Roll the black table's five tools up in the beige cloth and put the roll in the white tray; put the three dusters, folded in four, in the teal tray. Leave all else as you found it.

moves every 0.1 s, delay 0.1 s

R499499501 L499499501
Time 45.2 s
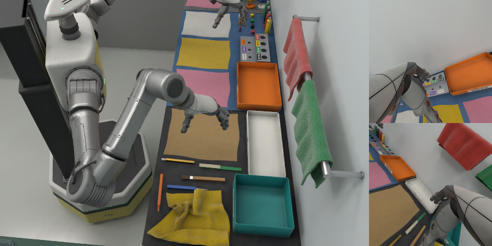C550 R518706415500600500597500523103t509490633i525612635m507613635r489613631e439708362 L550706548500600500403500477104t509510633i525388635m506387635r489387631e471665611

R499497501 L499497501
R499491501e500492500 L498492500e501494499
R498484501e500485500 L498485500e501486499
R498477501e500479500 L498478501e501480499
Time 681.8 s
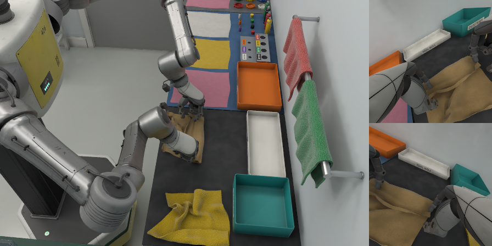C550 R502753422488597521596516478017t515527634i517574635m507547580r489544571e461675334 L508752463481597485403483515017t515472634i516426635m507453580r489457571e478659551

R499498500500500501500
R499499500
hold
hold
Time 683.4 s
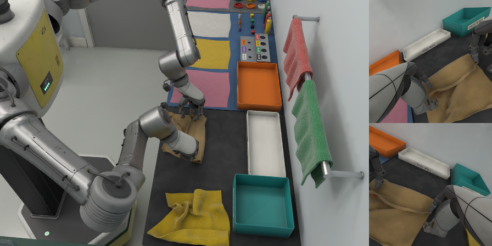C550 R502753422487597521596517478017t515527634i517574635m507547580r489544571e461674334 L508752463481597485403483516017t515472634i516426635m507453580r489457571e478659551

hold
hold
hold
hold
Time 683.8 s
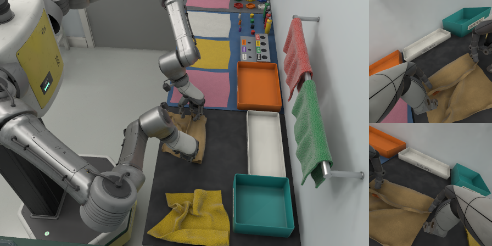C550 R502753422487597521596517478017t515527634i517574635m507547580r489544571e461674334 L508752463481597485403483516017t515472634i516426635m507453580r489457571e478659551

hold
hold
hold
hold
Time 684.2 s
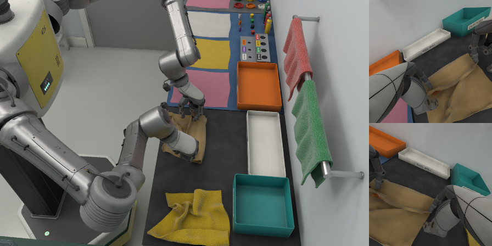C550 R502753422487597521596517478017t515527634i517574635m507547580r489544571e461674334 L508752463481597485403483516017t515472634i516426635m507453580r489457571e478659551

hold
hold
hold
hold
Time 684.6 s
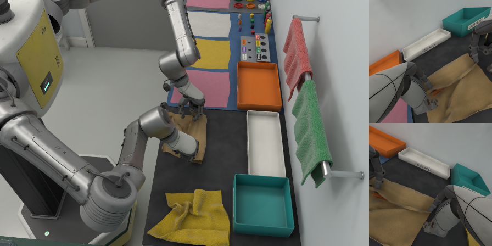C550 R502753422487597521596517478017t515527634i517574635m507547580r489544571e461674334 L508752463481597485403483516017t515472634i516426635m507453580r489457571e478659551

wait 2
L498499500
R498499501 L497499500501500501500
R496500502500499501500 L496500500
R495501502499498502500 L495500501501499501500
R495501502499497502500 L493500501502499501500
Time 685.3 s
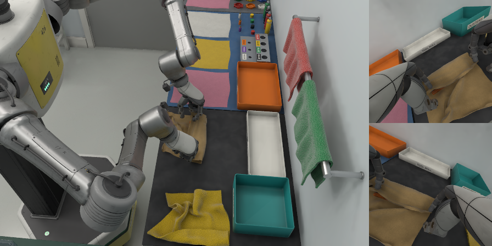C550 R502754422486597520596518479017t515527634i517574635m507547580r489544571e461674335 L507753463480597486403482515017t515472634i516426635m507453580r489457571e479659551

R495500503499497501500 L492500501502499501500
R495500503499498501500 L492500501502499501500
R494501503499498501500 L493500502
R494501504499498501500 L493501501501499501500
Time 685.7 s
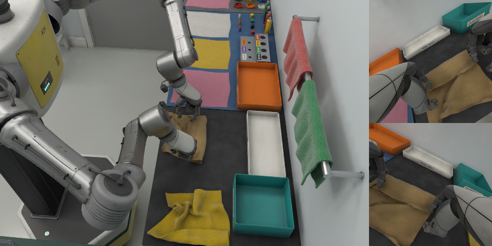C550 R500754423483597518596520482017t515527634i517574635m507547580r489544571e462674336 L504753464479597488403480513017t515472634i516426635m507453580r489457571e479659550

R494501504 L493502502
R494501503 L493502502
R493501503e502500503 L493502502
R493500503 L494502502
